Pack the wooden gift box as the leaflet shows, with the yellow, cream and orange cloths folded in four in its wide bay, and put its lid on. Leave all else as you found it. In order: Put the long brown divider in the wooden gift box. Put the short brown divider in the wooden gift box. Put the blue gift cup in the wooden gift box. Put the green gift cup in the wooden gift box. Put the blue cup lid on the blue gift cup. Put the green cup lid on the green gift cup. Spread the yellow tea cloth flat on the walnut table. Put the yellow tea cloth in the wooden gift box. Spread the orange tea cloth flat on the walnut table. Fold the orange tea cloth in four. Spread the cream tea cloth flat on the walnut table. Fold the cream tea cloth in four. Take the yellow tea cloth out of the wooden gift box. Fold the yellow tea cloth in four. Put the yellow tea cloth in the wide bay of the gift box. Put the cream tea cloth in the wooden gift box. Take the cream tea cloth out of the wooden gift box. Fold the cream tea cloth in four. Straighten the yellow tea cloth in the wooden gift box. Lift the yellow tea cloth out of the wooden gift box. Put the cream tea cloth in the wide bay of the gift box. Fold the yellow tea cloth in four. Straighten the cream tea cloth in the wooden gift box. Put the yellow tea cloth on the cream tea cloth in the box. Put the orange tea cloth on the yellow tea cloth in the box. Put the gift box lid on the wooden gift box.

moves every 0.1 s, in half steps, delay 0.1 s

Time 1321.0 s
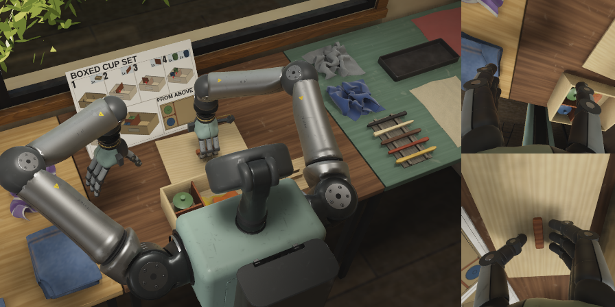C551 R499878561500600500537500407037t500472645i523526647m500526646r477526647e561771535 L436838499500600500578500563126t500576645i523426647m500426647r477426647e406747433

R501508498
hold
hold
R501502498
R500504497497500500500
R500506497
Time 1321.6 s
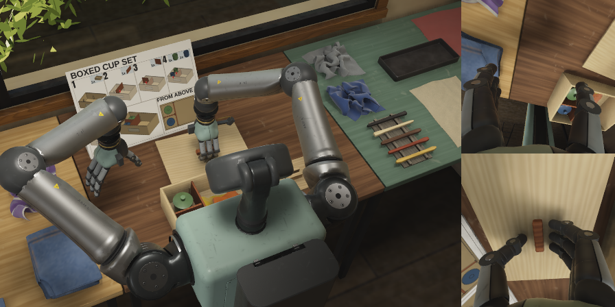C551 R499879561500600499537499407036t500472645i523526646m500526646r477526647e561772535 L436838499500600500578500563126t500576645i523426647m500426647r477426647e406747433

R501508496496500499500
R499510494t500500501
R501512493497500498500
R501512493t500500501
R501512493496498499500
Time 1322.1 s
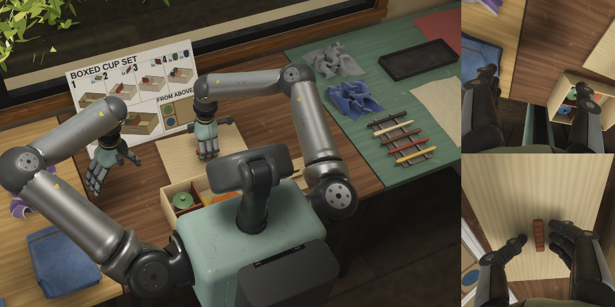C551 R499879561501600498536498407036t500472644i523526647m500526646r477526647e560772535 L436838499500600500578500563126t500576645i523426647m500426647r477426647e406747433

hold
Rt500500501
hold
R502510494
R502506494497498500500t500500502
R502502494
R502500494498500499500
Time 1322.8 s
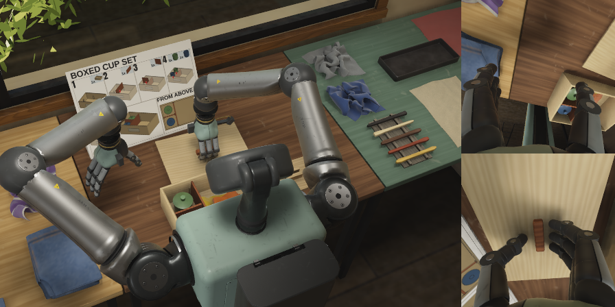C551 R499878561500600498537498407036t500472645i523526647m500526646r477526647e560772535 L436838499500600500578500563126t500576645i523426647m500426647r477426647e406747433

hold
hold
Rt500505499i500498500m500499500r500498500
Rt500508499i500495500m500495500r500495500
hold
Rt500507499i500495500m500495500r500495500
